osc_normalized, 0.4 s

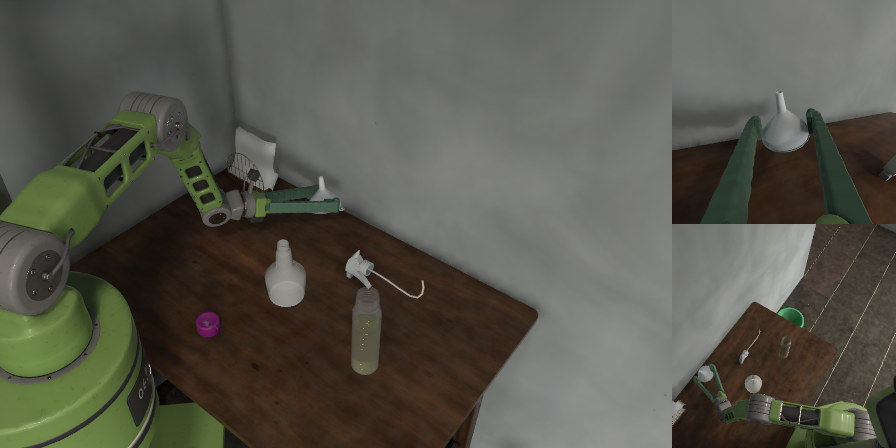R 592 644 86, 90 34 -26, 40 -88 25, 92. Camera 489 -709 1170, 8 75 -66, 99 -10 0

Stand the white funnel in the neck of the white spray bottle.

[-0.087, -0.187, 0.236, -0.429, -0.116, -0.009, -0.26]
